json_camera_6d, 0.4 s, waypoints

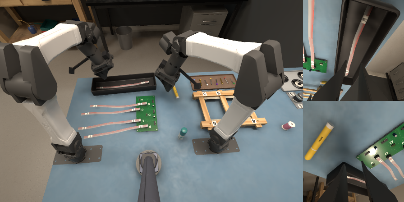R 86 -63 672, -33 49 81, -41 70 -59, 30. L -238 -127 703, 35 44 83, -17 -84 51, 27. Camera 632, 0 -54 -84
{"right": {"position": [0.086, -0.063, 0.672], "rotation": [0.850, 0.526, 0.029, -0.412, 0.698, -0.586], "gripper": 0.030}, "left": {"position": [-0.238, -0.127, 0.703], "rotation": [-0.920, 0.321, 0.224, -0.168, -0.841, 0.514], "gripper": 0.027}}

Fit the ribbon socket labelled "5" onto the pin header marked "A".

{"right": {"position": [0.048, -0.036, 0.678], "rotation": [0.904, 0.365, 0.224, -0.165, 0.780, -0.603], "gripper": 0.030}, "left": {"position": [-0.306, -0.120, 0.692], "rotation": [-0.931, 0.289, 0.222, -0.131, -0.834, 0.536], "gripper": 0.027}}
